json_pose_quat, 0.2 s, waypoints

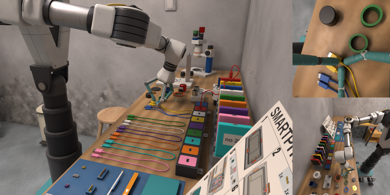R 406 196 -12, -33 7 -94, 92 -20 -34, 12, tips 0 -12 167, 11 6 167, -11 6 167. Base. Camera 611 -766 409, -23 90 -36, 97 25 -1
{"arm": {"position": [0.406, 0.196, -0.012], "rotation": [0.132, -0.766, -0.620, 0.107], "gripper": 0.012, "thumb": [0.000, -0.012, 0.167], "index": [0.011, 0.006, 0.167], "middle": [-0.011, 0.006, 0.167]}, "base": [0.000, 0.000, 0.000]}

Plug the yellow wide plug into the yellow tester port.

{"arm": {"position": [0.404, 0.196, -0.018], "rotation": [0.133, -0.766, -0.620, 0.108], "index": [0.011, 0.007, 0.168], "middle": [-0.011, 0.007, 0.167]}}
